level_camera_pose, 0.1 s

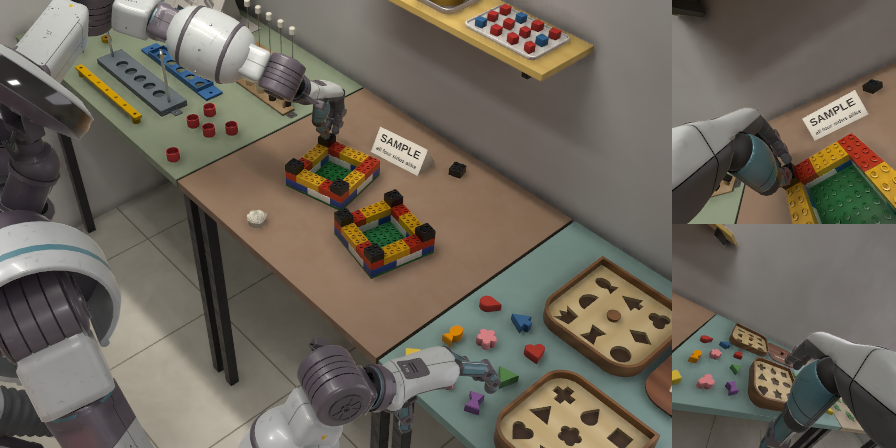R 161 1093 771, 35 93 14, 87 -38 33, 119, tips 21 -14 152, 30 130 154, 6 130 154. L -25 1195 1617, 6 100 6, -57 9 -81, 5, tips 20 -47 152, 30 -72 154, 6 -73 155. Base. Camera 1281, 0 68 73, 100 1 0
R540773443535593514587462533119t500500500i500500500m500500500 L494799654506600506443509419005t500500500i500500500m500500500 B500500500

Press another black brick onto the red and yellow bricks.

R541773443535593514587463533119 L494803655505600507443509418012t504507503m500502500
